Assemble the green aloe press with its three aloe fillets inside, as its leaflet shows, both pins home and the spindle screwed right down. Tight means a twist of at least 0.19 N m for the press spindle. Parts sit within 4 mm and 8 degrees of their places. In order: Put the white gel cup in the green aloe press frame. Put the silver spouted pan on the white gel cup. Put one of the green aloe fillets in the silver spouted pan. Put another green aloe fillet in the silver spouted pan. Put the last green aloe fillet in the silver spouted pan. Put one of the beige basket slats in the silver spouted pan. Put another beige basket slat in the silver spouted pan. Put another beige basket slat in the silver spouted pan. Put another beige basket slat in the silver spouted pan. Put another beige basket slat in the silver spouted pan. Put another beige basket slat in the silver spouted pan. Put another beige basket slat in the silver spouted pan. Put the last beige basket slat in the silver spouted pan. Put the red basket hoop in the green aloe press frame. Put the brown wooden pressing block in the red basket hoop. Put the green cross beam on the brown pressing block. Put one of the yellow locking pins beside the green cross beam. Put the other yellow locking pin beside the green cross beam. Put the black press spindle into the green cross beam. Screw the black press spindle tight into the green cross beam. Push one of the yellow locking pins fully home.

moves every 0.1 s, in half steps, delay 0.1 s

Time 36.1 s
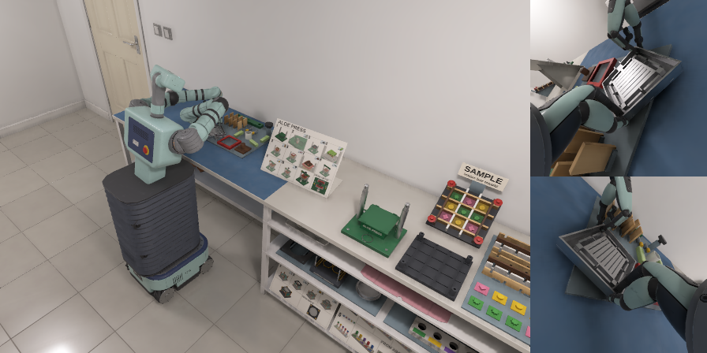C537 R418802744501600500593499536000t513535604i514545605m505538553e449724696 L436802782500600500464500593000t513465604i514456605m505462553e364753776

Rt500498499i499501499 Lt500501499i499498499
Rt500499500i500501500 Lt500502500i499498500
Ri500501500
Ri500501500 Lt500501500i500498500
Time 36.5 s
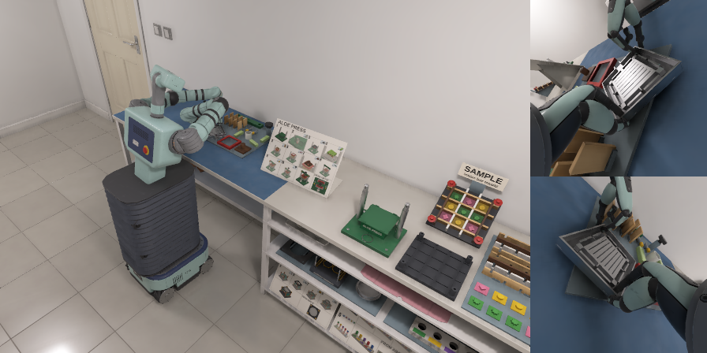C537 R418802744501600500593499536000t513532604i514547605m505538554e449724696 L436802782500600500464500593000t513468604i514453605m505462553e365753776

hold
Ri499501500
R500494497 L498494496
R501480496 L498480496
R506462492 L501466496t500501500m500500502
R524448476500490500500 L506464492500490500500m500503504
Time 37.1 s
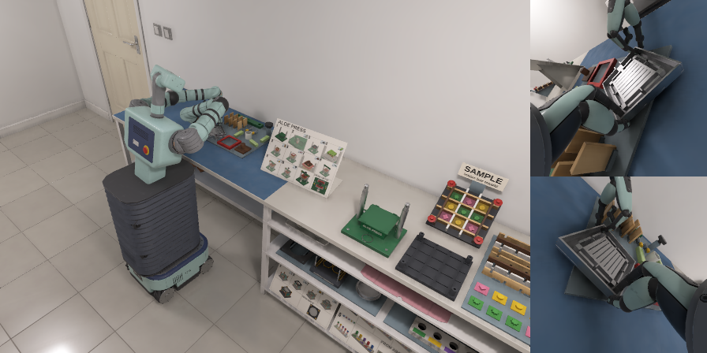C537 R419800744501600500593500536000t513532604i513547605m505538554e449723696 L436801782500600500464500593000t513469604i514452605m505462553e364752776

R547442458500482500500t500499500m500500501 L513470487500478500500t500502500m500500504
R563442443500476500500t500498500i500501500m500501503e590472436 L521482483500470500500m500502504
R571444437500472500500m500499505 L528490478500464500500m500499506
R575446435499472502500m500500504 L542490470500464500500i499499501
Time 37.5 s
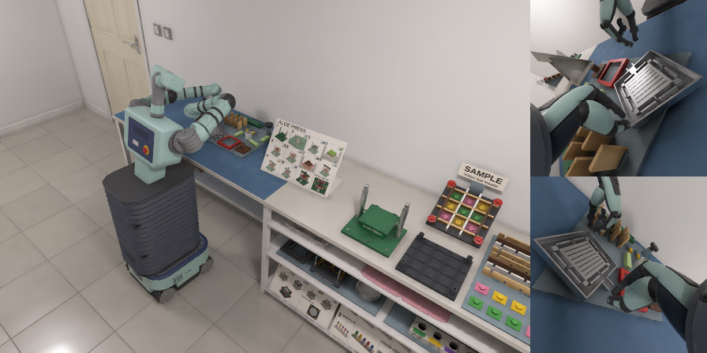C537 R427789736501600500588499547000t513531604i513548605m505538555e462714686 L439795781500600500451500587000t513470604i514452605m506464557e362750777

R577446433499474502500 L549488465501464498500
R577444433498476499500i500501500m500500502 L543490468500464497500
R575444432498478499500m500500502 L536492475500464497500
R575444432498482499500 L532492477501462498500
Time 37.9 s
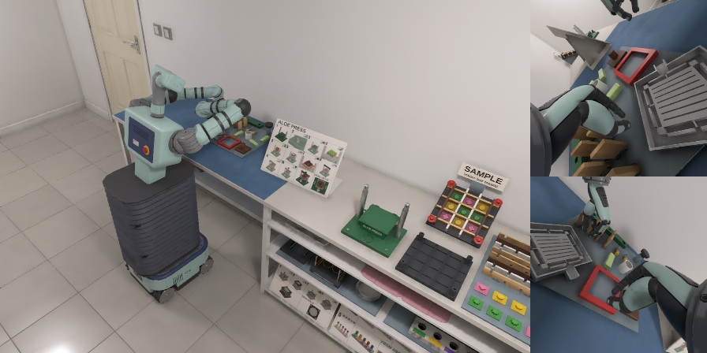C537 R444777722500600501577500564000t513530604i514549605m505538559e481710662 L448794774500600500429500570001t513471604i513450606m506463562e362749777

R577444433498488499500m500500502 L532492477500462500500
R575446435499490502500t500499501 L532490477500464500500
R575446435499490502500 L533492475501464498500e517480495
R575444435498490499500m500499501 L537492473501464498500e523476493
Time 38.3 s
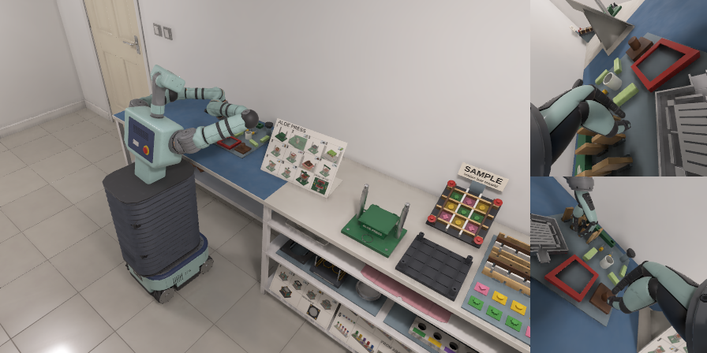C537 R460766707499600501569500572001t513530604i514549605m505537561e489710631 L456793769499600500412499547001t513471604i513450606m506463562e364747777

R574444434498492499500 L540490473500464497500
R575444435498492499500 L541490471500464497500
R574444436498492499500 L543490468500464500500
R573444435498494499500 L543490468500464500500
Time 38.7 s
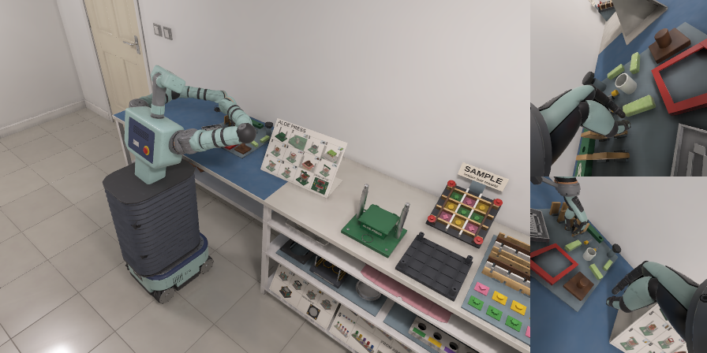C537 R477754693499600501564500577001t513529605i514549605m505536562e485712603 L465791763500600500402500521001t513471604i513450606m506463562e369741775

R573444435 L545490469501462498500
R571444437 L545490469501462498500
R573444438 L544490471500464500500
R573444438 L542490470500464500500
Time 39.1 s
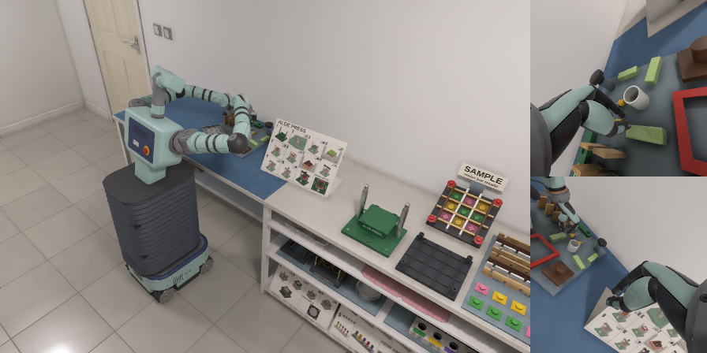C537 R493742678499600500562500579001t513529605i514549605m505536562e477714586 L475790756500600500400500493001t513471604i513450606m506463562e380736768

R569448440 L541490471501464498500
R554458451 L532490477501472498500
R535470466 L520492485501482498500
R514482486 L508494493501490498500
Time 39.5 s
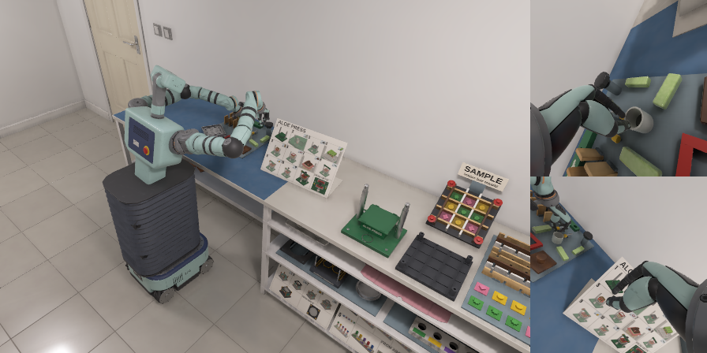C537 R508732665499600500561500579001t513529605i514549605m505536562e473715580 L484789750499600500405499469001t513471604i513450606m506463562e390733759

hold
R496496502500500500500 L496498499500500500500
hold
R497496497
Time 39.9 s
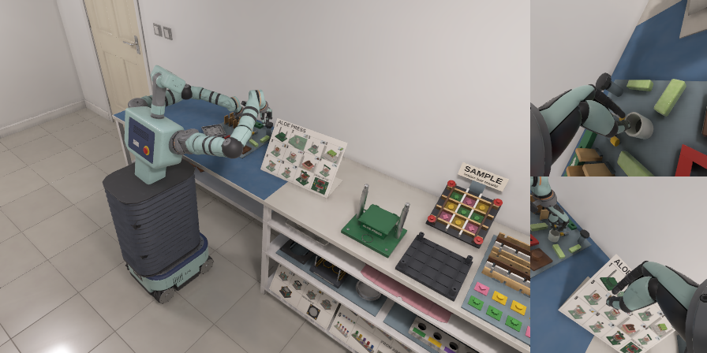C537 R510730663500600500562500579001t513529605i514549605m505536562e473715580 L486788749500600500407500464001t513471604i513450606m506463562e392733757

Lt500504501i500494501m499500504
Lt500516503i499481502m499496519
Lt500530502i501470501m498477537
Lt500534498i504468497m498457537
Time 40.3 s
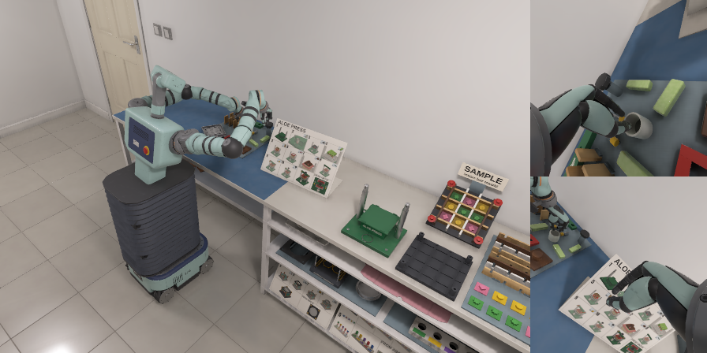C537 R510730662499600500562500579001t513529605i514549605m505536562e473715580 L486788749500600500406500465009t513475605i513444607m505463568e392733757

Lt500526496i505478496m498456523
Lm501471507
Lm501484500
Li501496499m501492500
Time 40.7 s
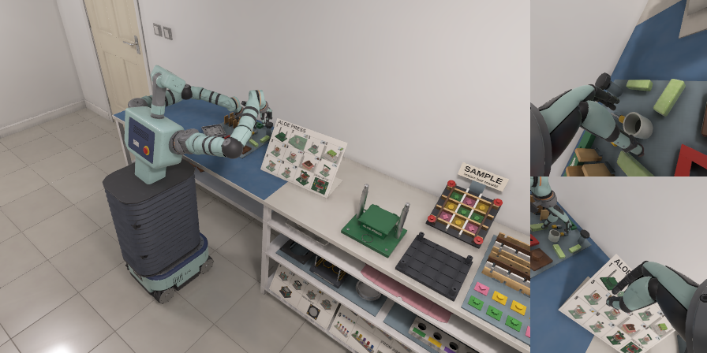C537 R510730663499600500562500579001t513529605i514549605m505536562e473715580 L486788749500600500406500465079t513508604i517415605m503419605e392733757

Lm500495500
hold
hold
Lt500493501i500503501m500503500
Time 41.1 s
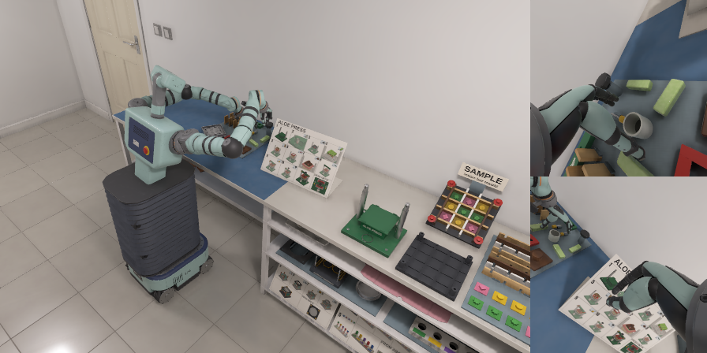C537 R510730663499600500562500579001t513529605i514549605m505536562e473715580 L486788749500600500406500465081t512511603i518411604m503411605e392733757

L497496500t500490501i500509501m500508500
Li500511501m500512500
Lt500494500i500507500m500510500
Lt500495500i500503500m500505500
Lt500494501i500502500m500501500
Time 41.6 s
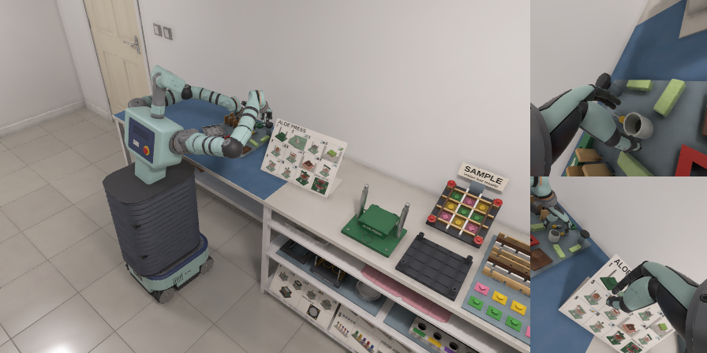C537 R510730663499600500562500579001t513529605i514549605m505536562e473715580 L486788749500600500406500465067t513501604i518422606m503422605e392733757

Lt501485500i500509500m500504500
Lt500498500i500499500m500501500
L496498499t500503500i500499500m500501500
L496512499
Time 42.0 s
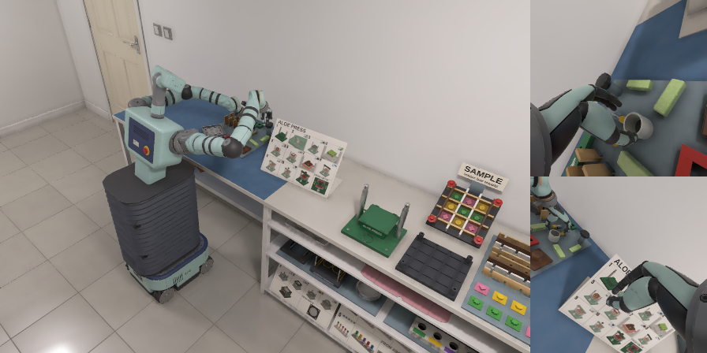C537 R510730663499600500562500579001t513529605i514549605m505536562e473715580 L486788749500600500406500465052t513490605i518427606m504425605e392733757

L496526502
L496528502e504516495
L497524500e505512494
L496520499
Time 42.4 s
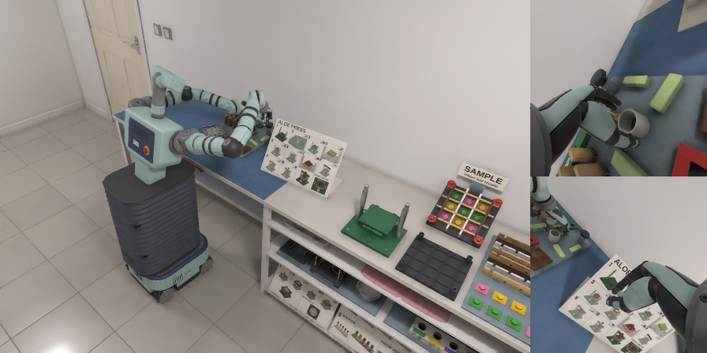C537 R510730663499600500562500579001t513529605i514549605m505536562e473715580 L486793749500600500406500465060t513497605i518424606m504425605e392736757

L496514499
L496506499
hold
hold
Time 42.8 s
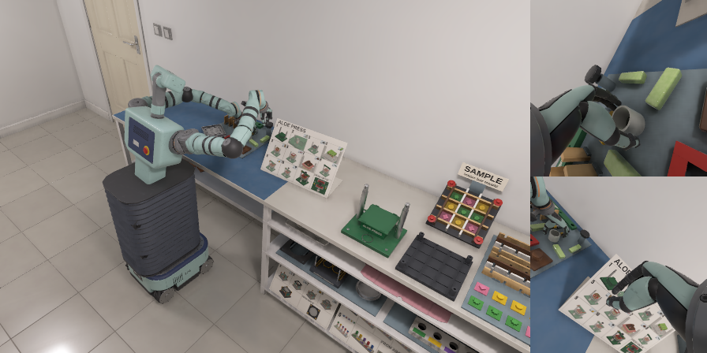C537 R510730663499600500562500579001t513529605i514549605m505536562e473715580 L486797749500600500406500465060t513497605i518424606m504425605e392737756

hold
hold
L497496500
L494496501
L494496501
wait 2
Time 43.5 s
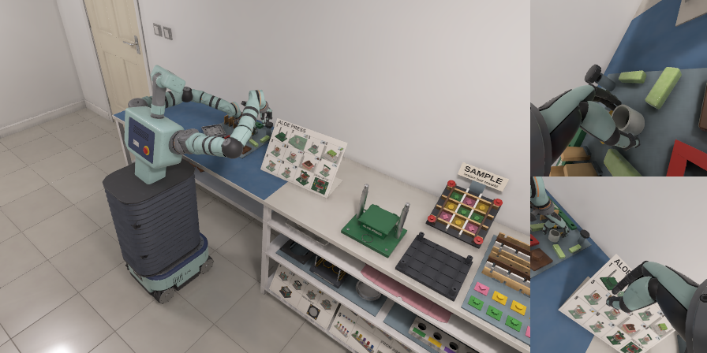C537 R510730663499600500562500579001t513529605i514549605m505536562e473715580 L485797750500600500406500465060t513497605i518424606m504425605e392737757

hold
Lt500496500i500504500m500506500
Lt500491500i500510500m500511500
Lt500490500i500511500m500512500
Lt500490500i500510500m500505500
Lt500497500i500505500m500504500
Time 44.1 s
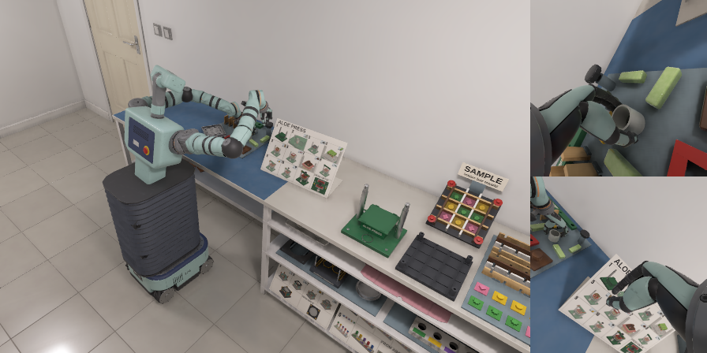C537 R510730663499600500562500579001t513529605i514549605m505536562e473715580 L485797750500600500406500465044t513490605i518432606m504434605e392737757

Lt500502500i500501500
Lt500496499i500504499
Lt501489498i500508498m500503499
Lt501484497i500511498m500505498
hold
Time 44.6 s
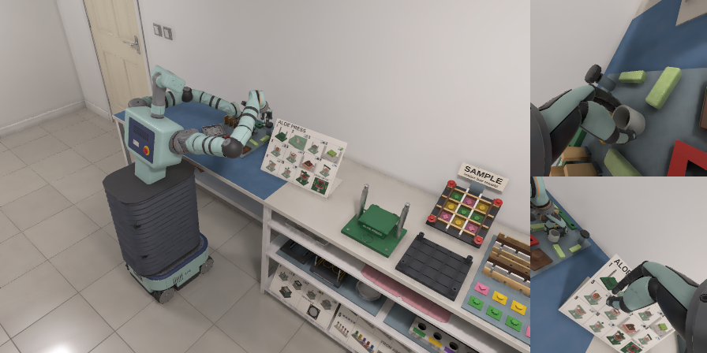C537 R510730663499600500562500579001t513529605i514549605m505536562e473715580 L485797750500600500406500465037t513487605i518437605m504438605e392737757

Li499511498m500506499
Lt501489499i499510499m500504500
L496492499
L494484501t500490498i500509498
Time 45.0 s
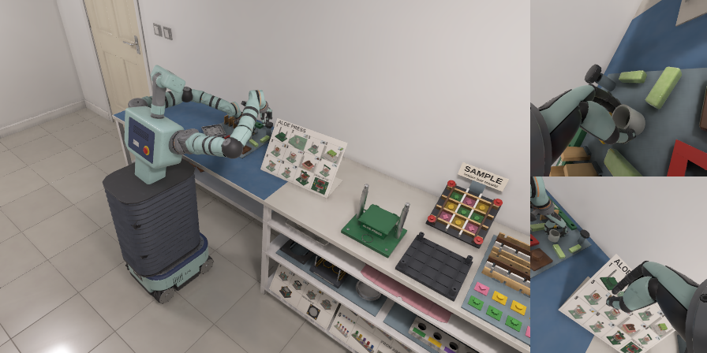C537 R510730663499600500562500579001t513529605i514549605m505536562e473715580 L485797750500600500406500465035t513486604i518437605m503439605e392737757

L494472501t500491498i500507498m500503499
L494464501t500493499i500505499m500502499
L497460500t500494499m500501499
L497460500t501491499i500506499
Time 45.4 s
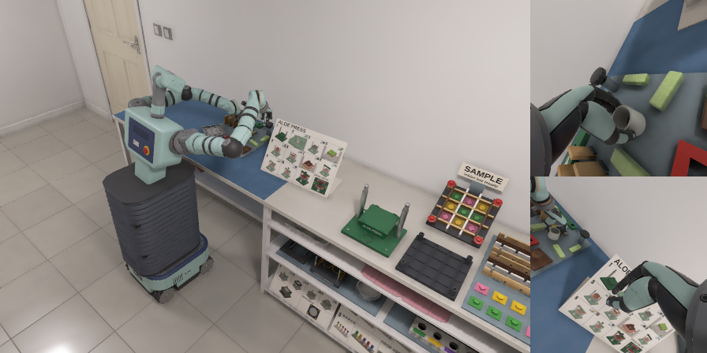C537 R510730663499600500562500579001t513529605i514549605m505536562e473715580 L485792750500600500407500464036t513487604i518438605m503439605e391735758

L496468499t501489499i500507499m500503500
L497478497t501488499i500508499
L498486499m500503499
L497492500t500489499
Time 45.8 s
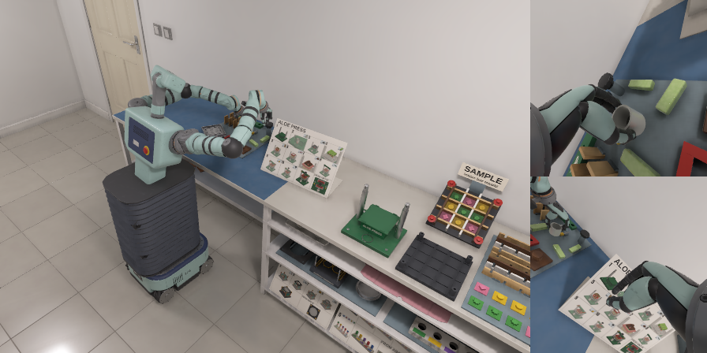C537 R510730663499600500562500579001t513529605i514549605m505536562e473715580 L485786750500600500406500465036t513487604i518437605m503439605e391731758

Lt500491499i499507499
Lt500493499i499506499m501502500
Lt501494499i499505499
L494488495m501501500
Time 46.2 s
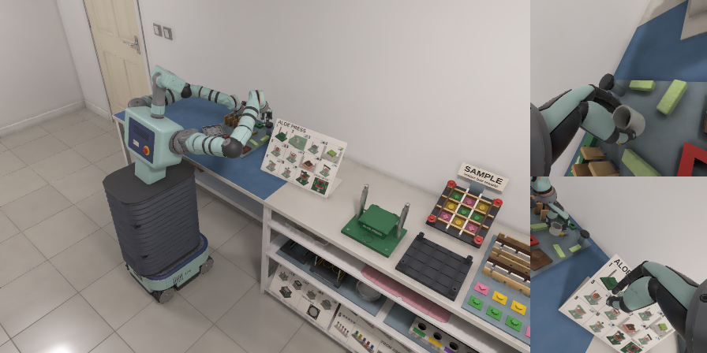C537 R510730663499600500562500579001t513529605i514549605m505536562e473715580 L485786750500600500406500465036t512487605i518438606m503439605e391731758

L488474486498502499500i500504499
L482452475498506499500t500492499i500505499
L472428465500508500500t500491499i500506499m500502499
L467414455500510500500t500488499i499508499m500504499e482444503
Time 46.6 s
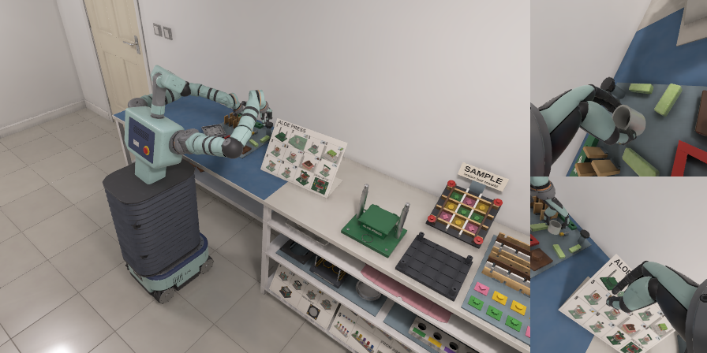C537 R510730663499600500562500579001t513529605i514549605m505536562e473715580 L483781747500600500406500467037t513487604i518437605m504439605e389728759

L465410451500510500500t501486498i499509498e479442501
L465408451499510502500t501485498i499510498m500504499e481448498
L465410454497510500500t501487498e483452496
L470422461497508500500t501489498i500508498e485454493
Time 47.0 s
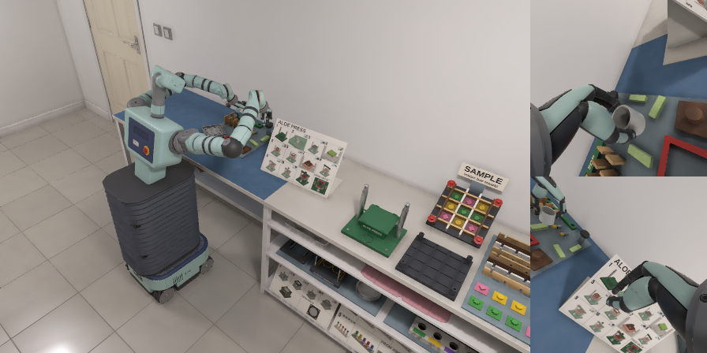C537 R510730662499600500562500579001t513529605i514549605m505536562e473715580 L476762737501600500404501473035t513486605i517438605m504439605e384715760

L478440470499506502500t501490498m500503499e493468489
L487464482i500507499
L492482494500502500500t500493499i500505499m500501499
L496494499t500490499i500506499m500502499
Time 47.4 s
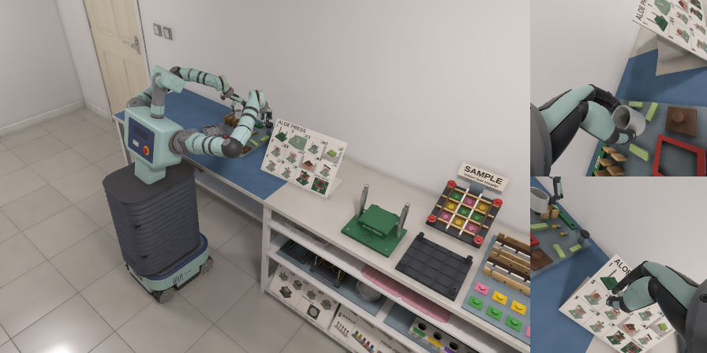C537 R510730663499600500562500579001t513529605i514549605m505536562e473715580 L472750731500600499402500478036t513487604i518438605m504439605e381707759

Li500507499
Lt501488499i499508499m500503500
B500498499
B501490494
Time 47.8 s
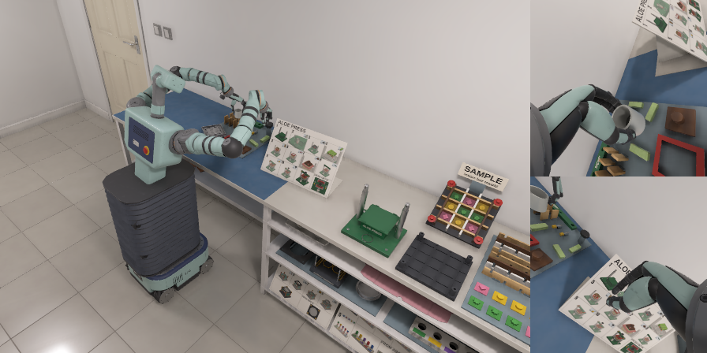C537 R510730663499600500562500579001t513529605i514549605m505536562e473715580 L472749731500600499402500478036t512487604i518438605m503439605e381707759

Lt501490499 B501478487
Lt500492499i500506499 B501467481
Lt500494499m500502499 B501458476
Lt500495499i500505499 B502449470
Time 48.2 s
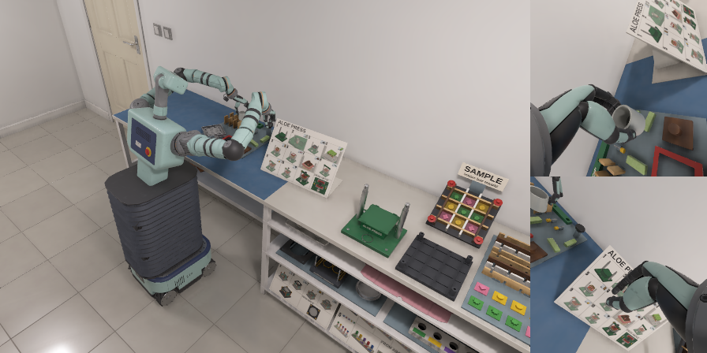C537 R516729653500600500564500577001t513529605i514549605m505536562e477715570 L480749722501600499402500482036t513487605i517437605m503439605e392707752

Li500504499 B502443466
Lt500492499i500505499 B502438464
Lt501489499i500506499 B502435463
Lt501487499i500508499m500503500 B501435462
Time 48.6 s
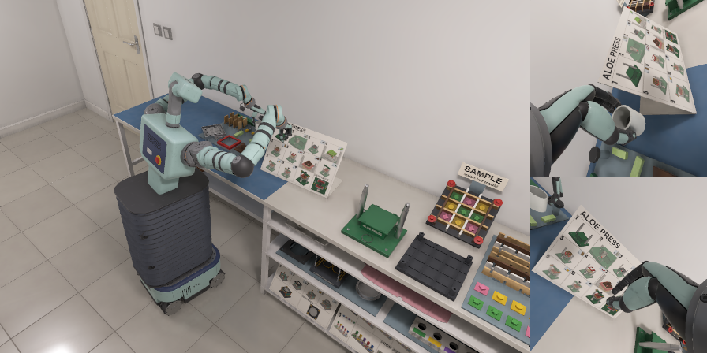C537 R535730620499600500572500570001t513529605i514549605m505536562e486715542 L506749692500600499400500492036t513488604i518438605m503439605e420707732

B501437463
Lt500489498 B502441465
R493494505 Lt500491499i499507499 B502446469
Lt500494499i499505499m501502499 B501454473
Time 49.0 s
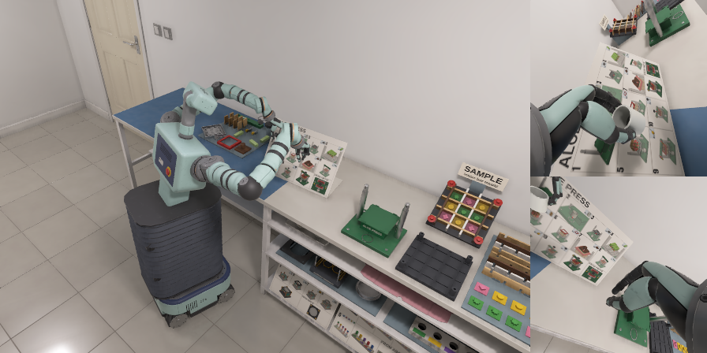C537 R551730580499600501579500561001t513529605i514549605m505536562e494715510 L530749655500600500400500503035t513486605i518437605m503439605e449707706

Lt500496499i499504499m501501499 B501463478
B501473484
Lt500494500 B501485491
Lt501490499i500506499m500502500 B502493496
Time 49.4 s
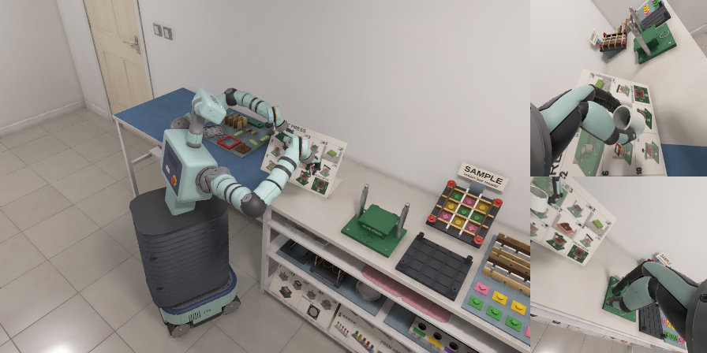C537 R559730556499600501583500556001t513529605i514549605m505536562e497715490 L543749633500600500400500510037t512488604i517438605m504439605e465707689

Lt501487498i500508499m500503499 B506489493
B513478485
Lt501489498m500504499 B519466476
Lt501490499 B524457470
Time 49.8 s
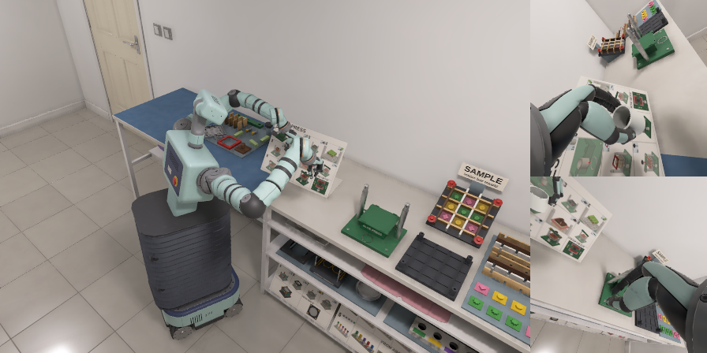C537 R561728551500600499585500553001t513529605i514549605m505536562e500715483 L547749627501600498401501513035t513486604i518437605m504439605e474707682

Lt501491499m500503500 B526451467
Lt500492499i500507499 B526452468
Li500506499 B524457471
Lt500493499i500505499m500502499 B519465476
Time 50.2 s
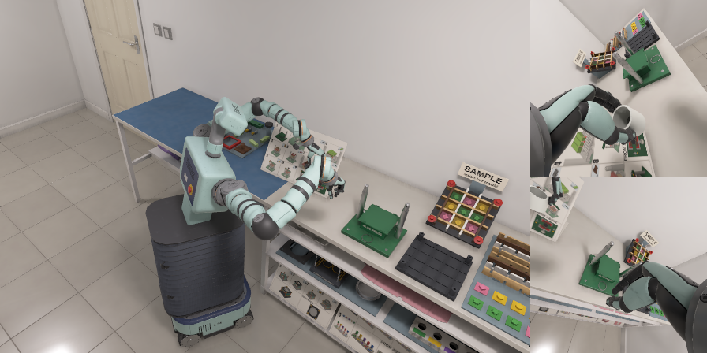C537 R578731520499600501589501545001t513529605i514549605m505536562e508715463 L572750598499600500402499522036t513487604i518438605m504439605e501707663

B512477484
Lt500494499 B506490493
Lt501492499
Lt501491499i500506499 B500500500
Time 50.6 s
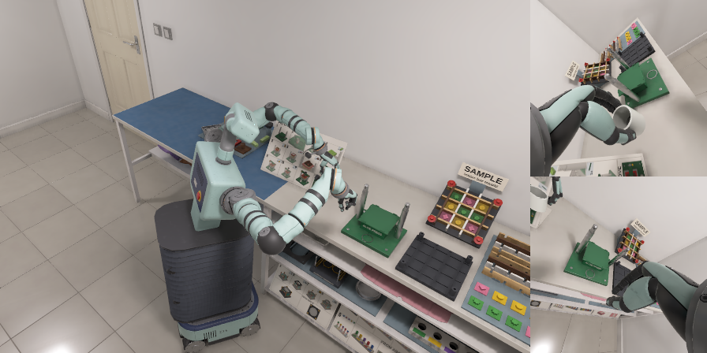C537 R584730505499600501592500540001t513529605i514549605m505536562e512715451 L582749583500600500404500527036t512487604i518438605m504439605e515707653

Lt501489499i500507499 B501499499
Lm500503500 B501497498
B502496498
Li499507499 B503496497
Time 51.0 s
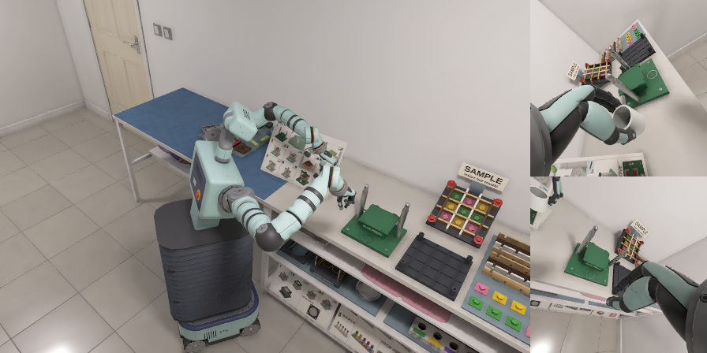C537 R584730506500600500592500540001t513529605i514549605m505536562e512715450 L582749584500600499404500527036t513487604i518438605m504439605e516707651

Lt501492499i499506499m500502499 B503496496
Lt500493499 B503495496
Lt500494499i500505499 B503494496
B504493496
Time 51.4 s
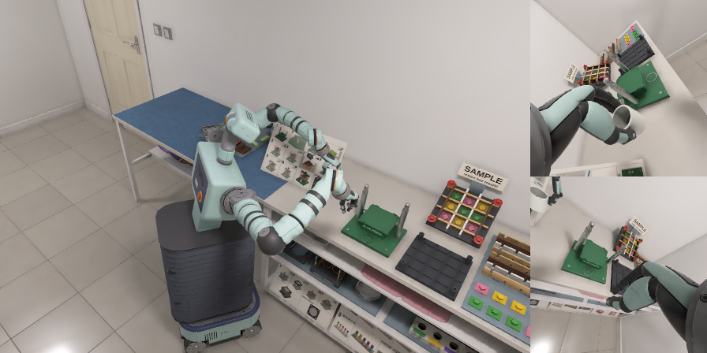C537 R585730502500600500592500539001t513529605i514549605m505536562e512715448 L584749580500600499404500528036t513487604i518438605m504439605e519707649

Lt500493499 B504492495
Lt501490499i500506499 B504492494
Lt501489499 B505492494
Li499507499 B505492494
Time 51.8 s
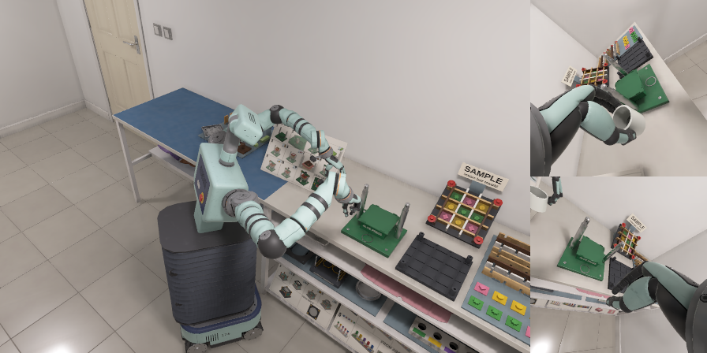C537 R587730497499600501593500538001t513529605i514549605m505536562e513715444 L587749575500600499405500530036t513487604i518438605m504440605e523707645

Lm500503499 B505491494
Lt500491499 B505491494
B505491494
Lt500492499i500506499m500502500 B506491494
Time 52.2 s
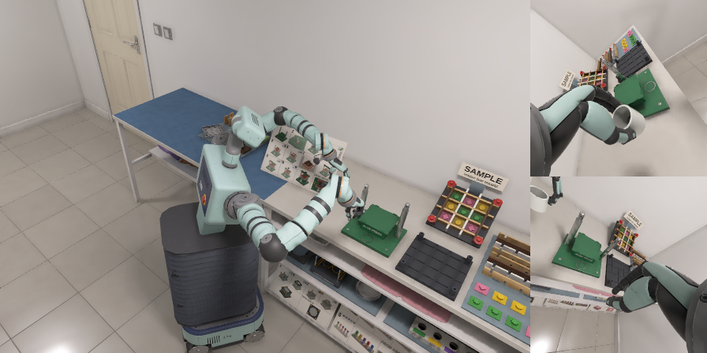C537 R589730492500600500593500536001t513529605i514549605m505536562e514715440 L591749570500600499405500532036t513487604i517438605m503439605e528707641

Lt500493499 B506491494
B505491494
Li500505499 B505491493
B505491493
